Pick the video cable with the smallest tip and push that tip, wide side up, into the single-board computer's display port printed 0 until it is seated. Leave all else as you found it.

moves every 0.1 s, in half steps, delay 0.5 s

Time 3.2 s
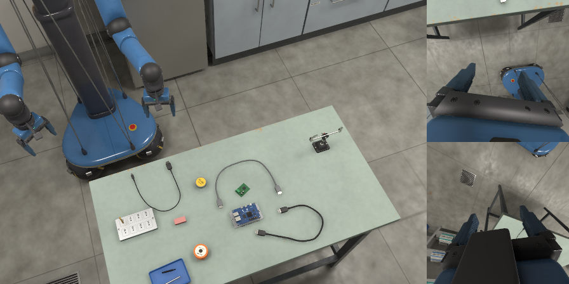C560 R333820438507600497557499582094e297788508 L437838480502600490400502497094e397791554

hold
L502488487493500499500
L506472469483500498500
L508454449472498495500
L510440432464498493500
L513426417456498491500
L514414407448498490500
L513414410449498492500
L514422419453498494500
L511434434460498495500
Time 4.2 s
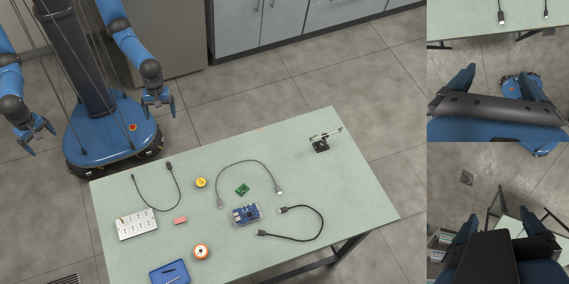C560 R333820438506600497557499582094e297788508 L439829469505596471400504495094e397791554

L509450451469498494500
L504470470482500496500
L501488490
hold
hold
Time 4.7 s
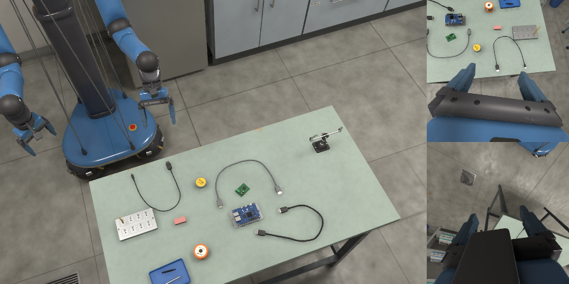C560 R333820438507600497557499582094e297788508 L443808447512574434401508490094e398790551

hold
B501501501
B503504502
B506508503
B509512505
B511516508
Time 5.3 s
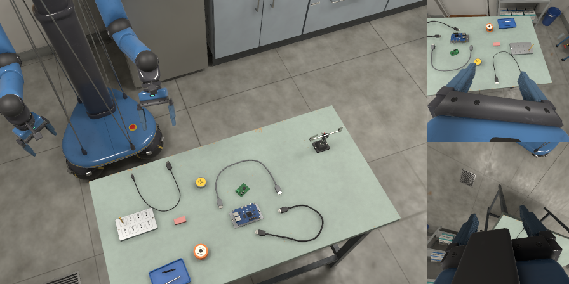C560 R333820438507600497557499582094e297788508 L443804443514569428401509490094e398789551

B514519510
B517523511
B520527513
B521530514
B523532516
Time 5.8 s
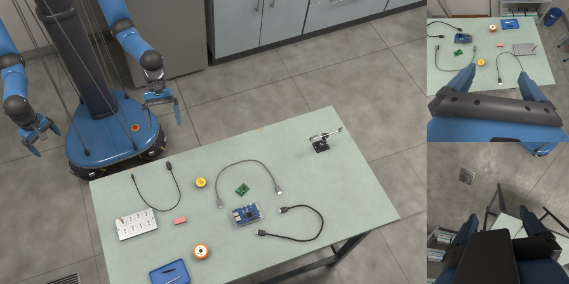C560 R341820436507600497555499583094e304788506 L451804443515569429401509488094e405789550

B526535517
L503500501 B528538519
B529541520
B530543521
B532544521
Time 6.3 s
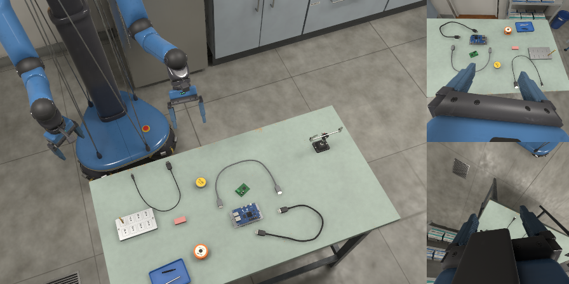C560 R367820433507600497551499586094e326788500 L477804445519569430402509483094e424789550

B533546522
B534547523
B534548523
B534548523
B534549523
